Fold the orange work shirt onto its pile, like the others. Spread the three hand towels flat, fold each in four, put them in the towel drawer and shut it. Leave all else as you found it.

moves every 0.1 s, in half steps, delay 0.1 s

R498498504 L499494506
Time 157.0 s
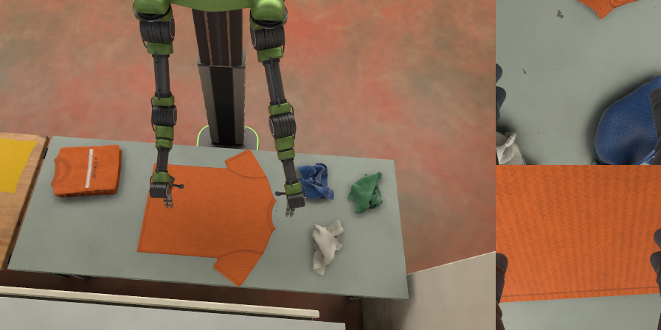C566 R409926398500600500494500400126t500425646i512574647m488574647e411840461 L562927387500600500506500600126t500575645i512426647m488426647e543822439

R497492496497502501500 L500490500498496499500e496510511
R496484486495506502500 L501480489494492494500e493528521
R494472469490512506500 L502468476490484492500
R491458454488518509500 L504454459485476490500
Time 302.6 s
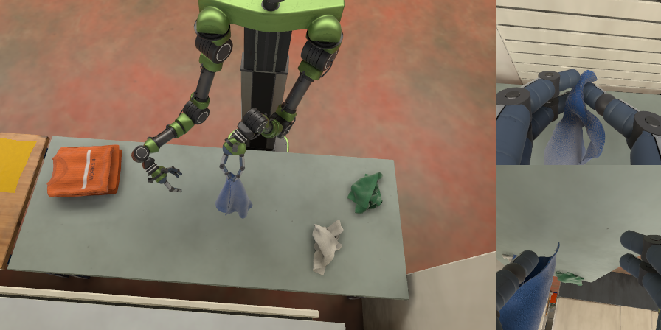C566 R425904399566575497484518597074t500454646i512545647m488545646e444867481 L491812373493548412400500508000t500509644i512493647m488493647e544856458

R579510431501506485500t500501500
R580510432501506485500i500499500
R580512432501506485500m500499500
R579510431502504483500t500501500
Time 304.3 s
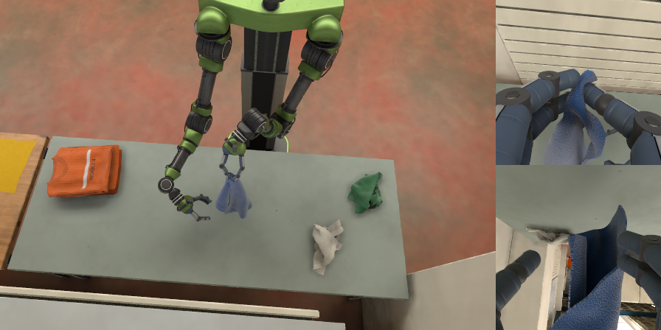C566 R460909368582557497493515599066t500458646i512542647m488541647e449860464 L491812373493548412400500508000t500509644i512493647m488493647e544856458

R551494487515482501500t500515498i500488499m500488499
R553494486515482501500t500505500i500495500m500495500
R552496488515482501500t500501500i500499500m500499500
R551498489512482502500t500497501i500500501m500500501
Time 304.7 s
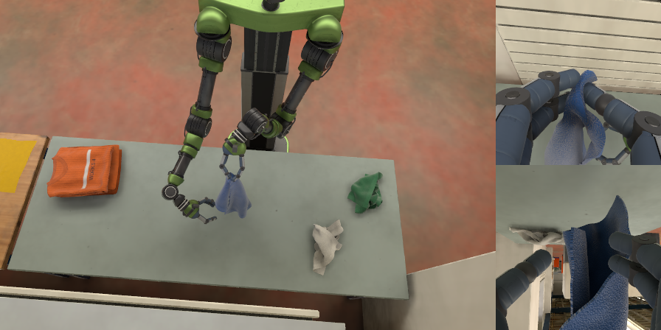C566 R468908366581557511483506598048t500468645i512534646m488533646e450854455 L491812373493548412400500508000t500509644i512493647m488493647e544856458

R551504494510486503500i500499500m500499500
R552510501506492501500
R548518508
R544522511
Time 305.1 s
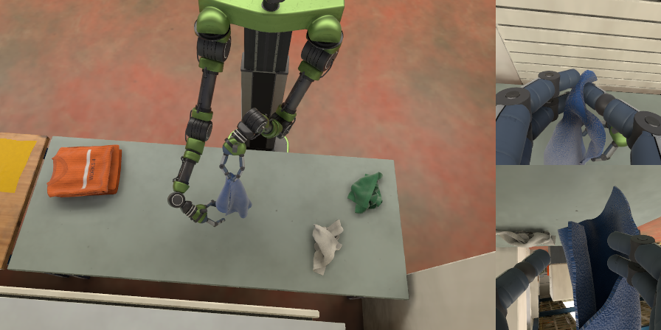C566 R477910365579557521475500597051t500465646i512534646m488533647e453851450 L491812373493548412400500508000t500509644i512493647m488493647e544856458

R537522511
R529516509
R519510508
hold
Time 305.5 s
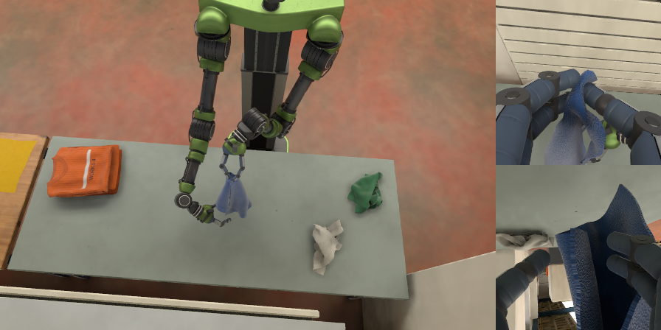C566 R483914366579557521475500597051t500465646i512533646m488533647e455852451 L491812373493548412400500508000t500509644i512493647m488493647e544856458

hold
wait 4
R503496504
hold
hold
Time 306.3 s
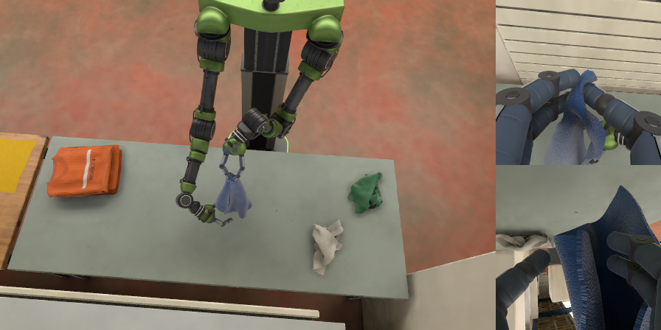C566 R483914366579557521475500597051t500465646i512533646m488533647e455853451 L491812373493548412400500508000t500509644i512493647m488493647e544856458

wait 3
Rt500507500i500494500m500493500
Rt500512500i500488500m500488500
Rt500512500i500488500m500488500
Rt500505498i500496499m500496499
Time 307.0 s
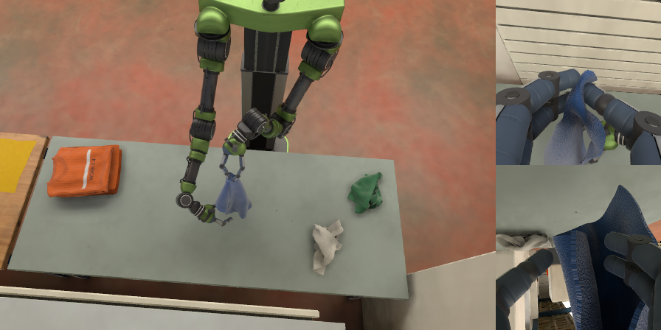C566 R483914366579557521475500597037t500473646i512527647m488526647e455853451 L491812373493548412400500508000t500509644i512493647m488493647e544856458

Rt500502500i500499500m500499500
Rt500505498i500497499m500497499
Rt500514496i500489498m500489498
Rt500500501i500500501m500499500
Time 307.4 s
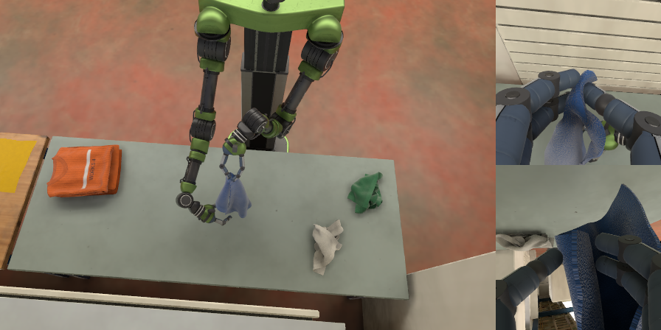C566 R483914366579557521475500597022t500481644i512521646m488520646e455853451 L491812373493548412400500508000t500509644i512493647m488493647e544856458

Rt500502500i500498500m500498500
Rt500493502i500503501m500504501
Rt500502501i500496501m500497501
hold
hold
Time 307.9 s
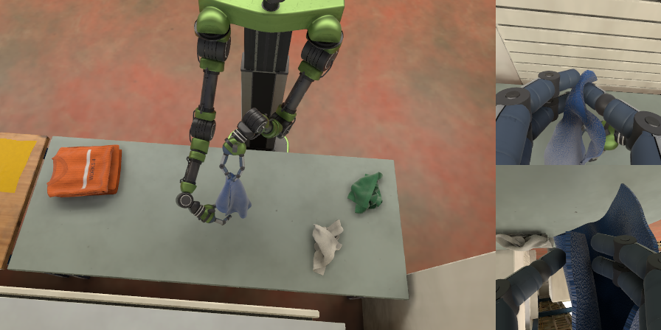C566 R483914366579557521475500597021t500481645i512519647m488519646e455853451 L491812373493548412400500508000t500509644i512493647m488493647e544856458

Rt500504500i500494500m500495500
Rt500505500i500494500m500495500
Ri500494499m500495500
Rt500505500i500494499m500495500
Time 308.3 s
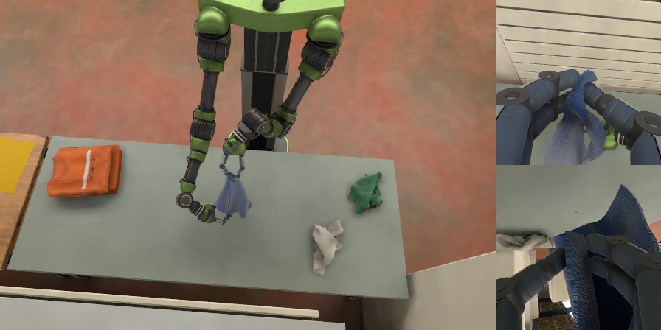C566 R483914366579557521475500597010t500486645i512513647m488513647e455853451 L491812373493548412400500508000t500509644i512493647m488493647e544856458

Rt500505500i500494500m500495500
Rt500505500m500495500
Rt500505500i500495500m500495500
Rt500506500i500494500m500494500
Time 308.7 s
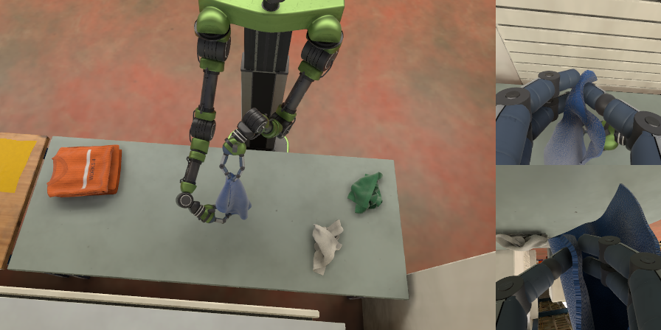C566 R483914366579557521475500597001t500490646i512508648m488508647e455853451 L491812373493548412400500508000t500509644i512493647m488493647e544856458

Rt500507499i500493499m500494499
Rt500502499i500492499m500493499
Rt500511495i500490495m500491496
Rt500521489i500482491m500484492
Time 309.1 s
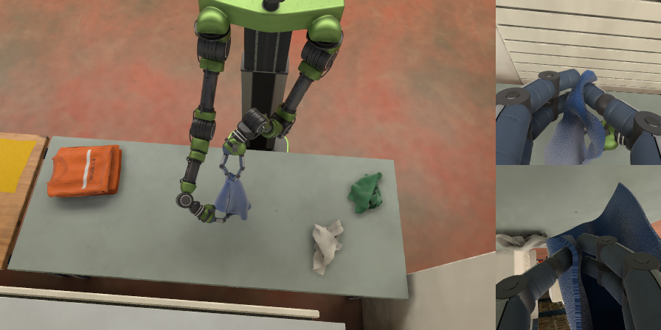C566 R483914366579557521475500597000t500490647i512506649m488506648e455853451 L491812373493548412400500508000t500509644i512493647m488493647e544856458

Rt500531482i500476486m500478487
Rt500530482m500478488
hold
Ri500476487
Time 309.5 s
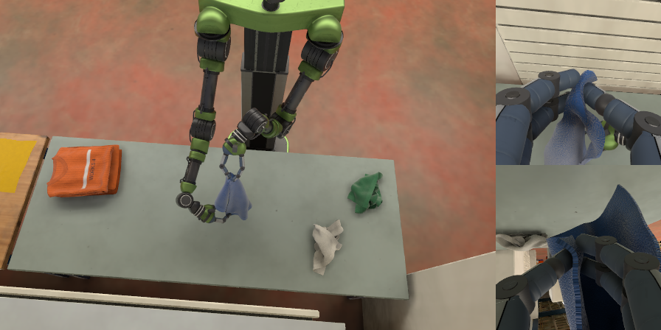C566 R483914366579557521475500597000t500492646i512506648m488505647e455853451 L491812373493548412400500508000t500509644i512493647m488493647e544856458

hold
hold
hold
hold
R492484507494498506500 L510500503
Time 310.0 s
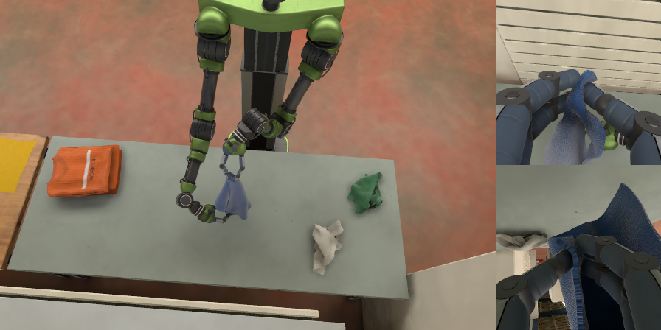C566 R483914366579557521475500597000t500492646i512506648m488505647e455853451 L491812373493548412400500508000t500509644i512493647m488493647e544856458

R481472515490498510500 L518502505502498501500
R467454523483496518500 L527504508504496505500
R457440529478496524500 L534506512506496506500
R450432532473496529500 L539508512508496507500
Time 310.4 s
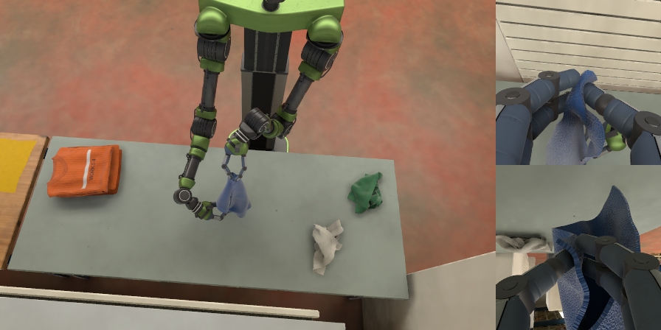C566 R478908369573566516473506596000t500492646i512506648m488505647e456859460 L495813374494549413400498506000t500509644i512493647m488493647e546857459

R448430533471496528500 L540508510509496505500
R448430533471494528500 L538508509509496505500
R448430533473494529500 L539508508508496507500
R448432533473494529500 L541510509506496506500
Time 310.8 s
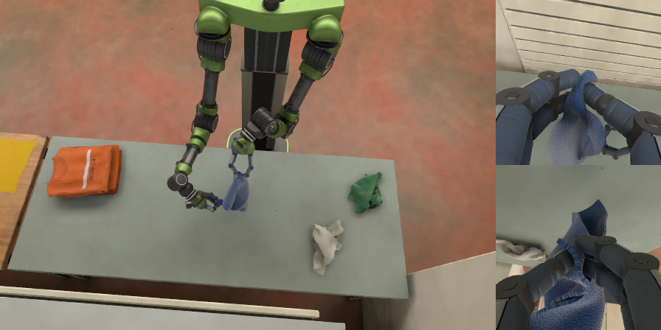C566 R468896375559580505468518593000t500493646i512506648m488505647e457865470 L501815375494553416400494504000t500509644i512493647m488493647e549859459

R448432533474494527500 L540510510508496507500
R448432533474494527500 L540508510509496505500
R448432533473494529500 L539508512509496505500
R448432533473494529500 L540510510507496504500
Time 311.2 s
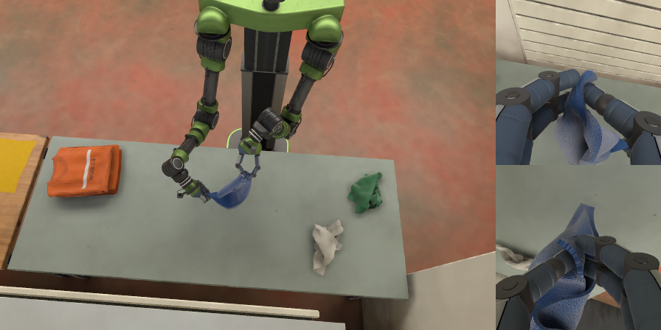C566 R457884380545589492461527588000t500493646i512506648m488505647e456868476 L508817377494557418400491501000t500509644i512493647m488493647e553860459

R450434534473494529500 L539512512506496506500
R454440534473496529500 L540516515508494507500
R459446537474496527500 L539522521508494507500
R466456545478494524500 L540534531514492508500
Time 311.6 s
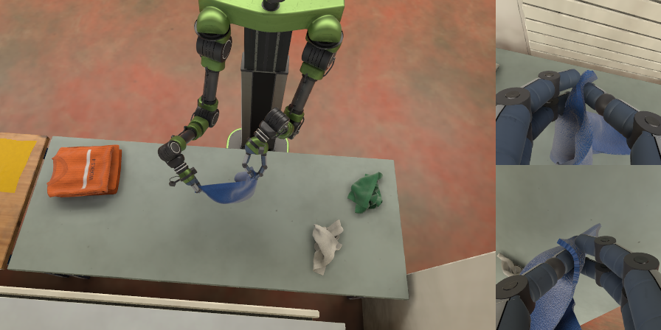C566 R448873385529593478454534582000t500493646i512506648m488505647e456870481 L515820379494561421401487497000t500509644i512493647m488493647e557863461

R471462553483492523500 L542546539518488510500
R481474556488492521500 L540556547521484512500
R488482555490492518500 L537564552522484510500
R494492556492492514500 L537566554522484510500
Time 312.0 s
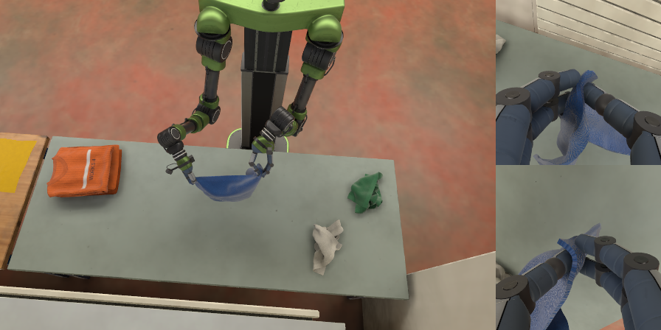C566 R443868394517594470445535576000t500493646i512506648m488505647e458872487 L522830387496569428402482488000t500509644i512493647m488493647e562868469

R495494554492494514500 L537566554522486510500
R497494555494494515500 L535566553519484511500
R498494554494494515500 L535566553519484511500
R498494554494492515500 L535566553520486509500
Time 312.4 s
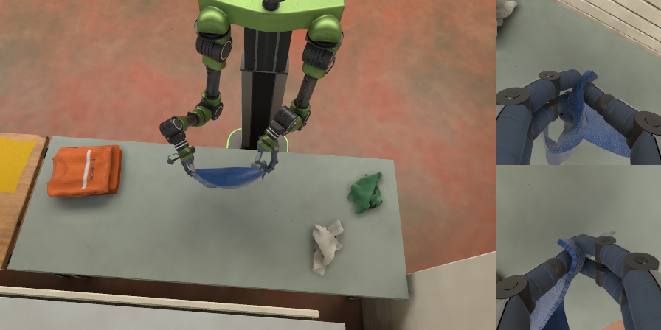C566 R442867404510594466439533572000t500493646i512505648m488505647e461874494 L528842396498578437405478476000t500509644i512493647m488493647e569872480

R495496554492492514500 L535566553522486510500
R495496554492494514500 L533566552522486510500
R496496553492494514500 L533566552521484512500
R496494553494494515500 L535568553519486511500
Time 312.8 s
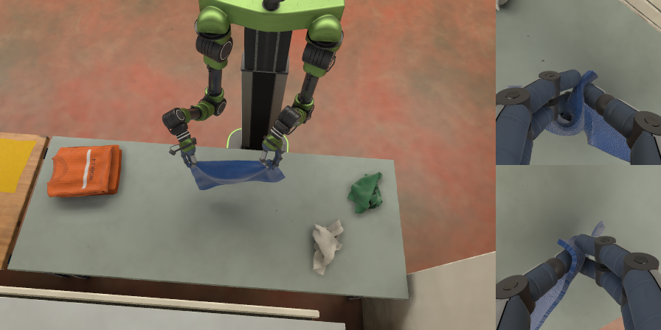C566 R441867413503592462434530568000t500493646i512505648m488505647e465875502 L533854405498585448409476465000t500509644i512494647m488493647e576875492

R496494553494494515500 L533566552520486509500
R497496546493494512500 L528556545517488507500
R499498536495496509500 L522542535513490505500
R500498521497498505500 L514524521507494504500
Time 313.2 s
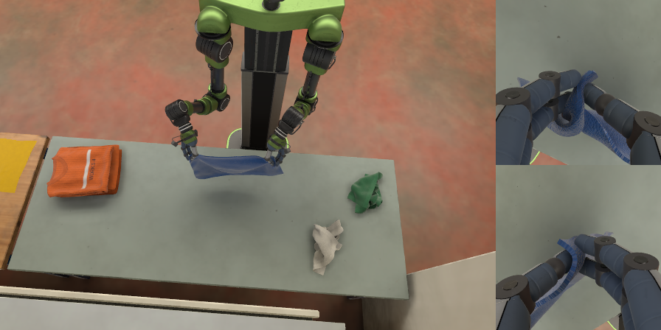C566 R440866421498591458429528565000t500493646i512505648m488505647e469876509 L539865414497590457414476456000t500509644i512494647m488493647e582876504

R500498509
hold
hold
hold
